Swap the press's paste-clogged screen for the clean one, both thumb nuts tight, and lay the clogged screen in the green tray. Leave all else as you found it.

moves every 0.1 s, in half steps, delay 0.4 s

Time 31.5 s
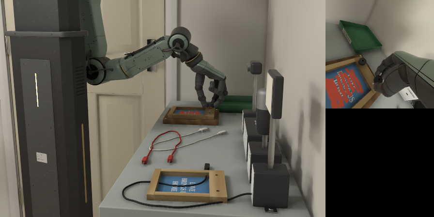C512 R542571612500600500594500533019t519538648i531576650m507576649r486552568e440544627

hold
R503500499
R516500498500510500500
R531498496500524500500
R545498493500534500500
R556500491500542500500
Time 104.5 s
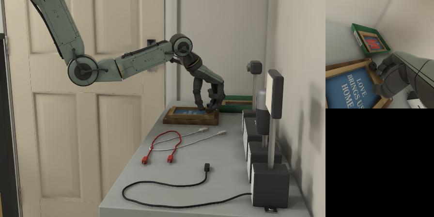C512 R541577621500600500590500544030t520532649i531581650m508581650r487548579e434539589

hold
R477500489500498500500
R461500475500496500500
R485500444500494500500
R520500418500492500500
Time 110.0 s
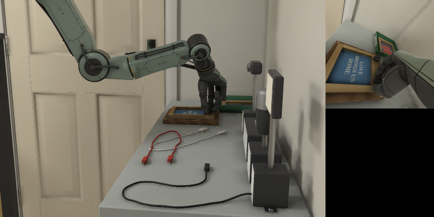C512 R542577612500600500555500583025t519534649i531577650m508579650r487548579e445534584

Rt505540483i497480492m499481491
R500498500500504500500i497480492r500500496
R500498500500520500500m499481491r500500497
R500498500500536500500r500500497
R500498500500544498500r500501497
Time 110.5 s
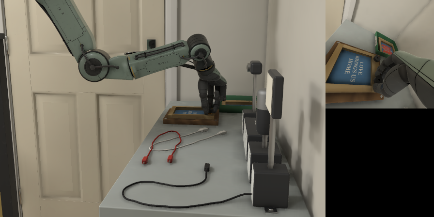C512 R542577612500600500555500583019t519537648i531574650m508576649r487549577e445534584

R502498500500546498500
R502498498500546500500t510538484r500501497
R502498498500544500500
R502498496498534500500t513538483m499479490r500501497
R502498496498522500500
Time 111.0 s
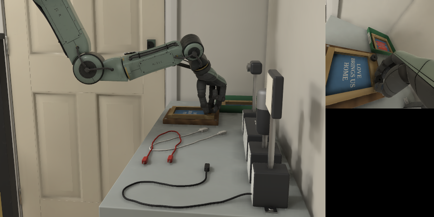C512 R542577612500600500576500565018t514538648i531573649m508577650r487549572e437537585

R502498496500518500500
R502496496500518500500t515538483m498478490r500501499
R502496496498516500500
R502498496498516498500
R502498496500518498500t517539483i496482493
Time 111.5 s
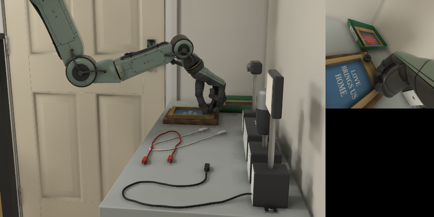C512 R542577613500600500592500539018t513538647i532572649m509577650r486551568e432539587

R500500498500498500500
hold
hold
Rt517539483
hold
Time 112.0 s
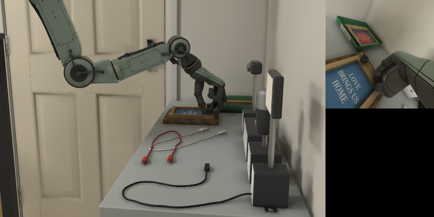C512 R542577613501600501596499528018t513538648i532572649m509577650r486551568e431540588

R500500500500504502500
R500500500500518502500
R500500500500534502500t518539483
R500500500498542500500
R500500500498544500500
R500500498500530500500t519539483
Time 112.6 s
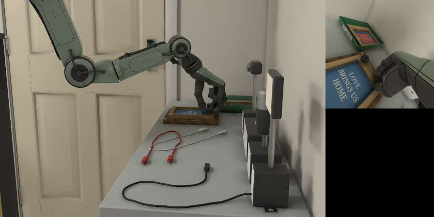C512 R542577612500600500596500527018t515537648i532572649m509577650r486551568e431539588

R500500498
Rt520539482
hold
Rt517532487i496485494m498482492
R499498496t498511497i499495499m499493498
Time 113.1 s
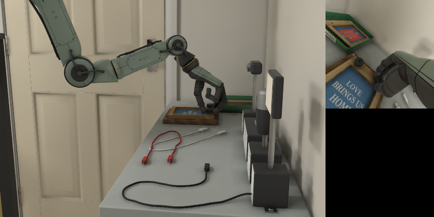C512 R542577613500600500600500501018t515537648i532572649m509577650r486551568e430540590

R497496494t484490503i501503501m501501501
Rt483480506m501503501
R491498493i501504500m501503500
Rt484481505i501503500m500503500
R491502489t483482504i500504500m500504500
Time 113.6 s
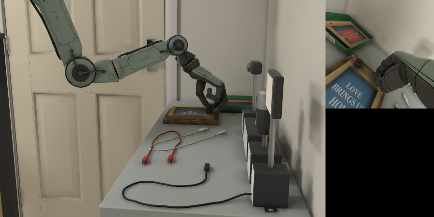C512 R543577613500600500600500500000t534554643i531569649m509576650r486551568e430540590

R497502490t484481502i500508501m499506500r500499503
R500494496t493485500i500511500m499509499r500499506
R500480500t502490500i500514500m499510500r500499506
R496468501t505493500i498512500m499510500r500499507
R486454500t505493500i498511500m500509500r500499506
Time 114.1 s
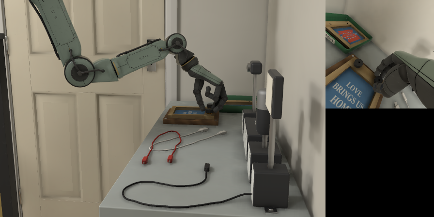C512 R542576612500600500600500499029t515532648i533577650m509582650r486551568e430540590

R472444497t503492500i499509500m500509500r500498505
R459438493i500506500m500505500r500499503
R449434490m500502500
R449438490m500499500
R455446490
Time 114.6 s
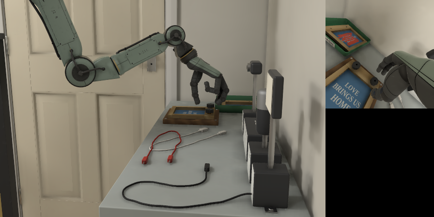C512 R539566612500600500600500499060t519517648i531595650m509598650r487549578e430540590

R467460494
R476472497
R488486499
hold
hold
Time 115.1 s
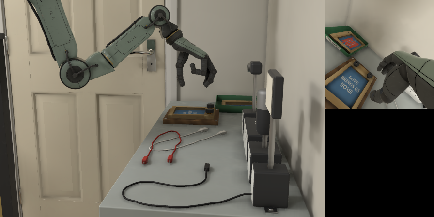C512 R526550609501600500600499499066t519514648i531598650m508599650r487548580e426541589

hold
R500500500
hold
hold
hold
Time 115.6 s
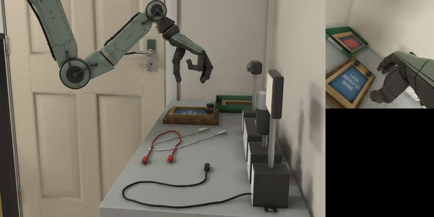C512 R525548609500600500600500499066t519514648i531598650m508599650r487548580e426541589

hold
hold
hold
hold
hold
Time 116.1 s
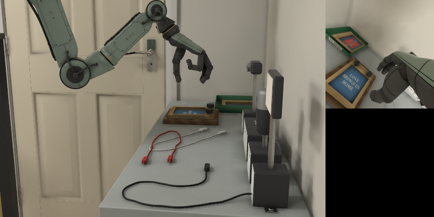C512 R525548609500600500600500499066t519514648i531598650m508599650r487548580e426541589

hold
hold
hold
hold
hold
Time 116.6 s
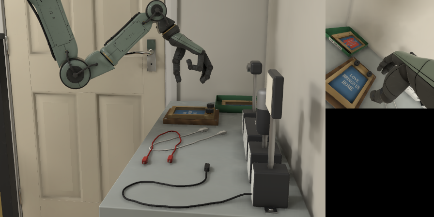C512 R525548609500600500600500499066t519514648i531598650m508599650r487548580e426541589

done
